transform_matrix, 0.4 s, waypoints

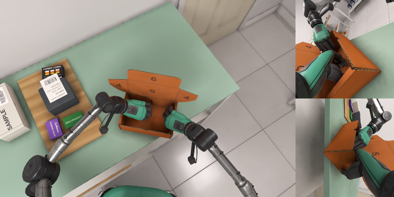R 528 -105 33, 58 -4 -81, 13 99 5, 6, tips 12 37 124, 21 57 124, 5 58 125, -13 60 121, -28 61 109. L 537 38 18, 33 -12 -94, 23 97 -4, 19, tips 14 -31 123, 20 -64 124, 4 -67 125, -13 -68 122, -27 -70 109. Base. Camera 256 0 962, 35 1 -94, 9 -100 2
right matrix: -0.802 0.134 0.583 0.528 0.135 0.990 -0.041 -0.105 -0.582 0.046 -0.812 0.033; gripper: 0.006; thumb: 0.012 0.037 0.124; index: 0.021 0.057 0.124; middle: 0.005 0.058 0.125; ring: -0.013 0.060 0.121; little: -0.028 0.061 0.109
left matrix: -0.916 0.228 0.330 0.537 0.201 0.973 -0.115 0.038 -0.347 -0.040 -0.937 0.018; gripper: 0.019; thumb: 0.014 -0.031 0.123; index: 0.020 -0.064 0.124; middle: 0.004 -0.067 0.125; ring: -0.013 -0.068 0.122; little: -0.027 -0.070 0.109
base: 0.000 0.000 0.000

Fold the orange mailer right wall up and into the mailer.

right matrix: -0.808 0.131 0.575 0.551 0.132 0.990 -0.040 -0.102 -0.575 0.044 -0.817 0.031; gripper: 0.000; thumb: 0.014 0.051 0.119; index: 0.020 0.055 0.123; middle: 0.004 0.056 0.124; little: -0.027 0.061 0.109
left matrix: -0.918 0.226 0.326 0.556 0.203 0.974 -0.103 0.042 -0.341 -0.028 -0.940 0.016; gripper: 0.024; thumb: 0.015 -0.028 0.124; index: 0.021 -0.067 0.125; ring: -0.013 -0.068 0.121
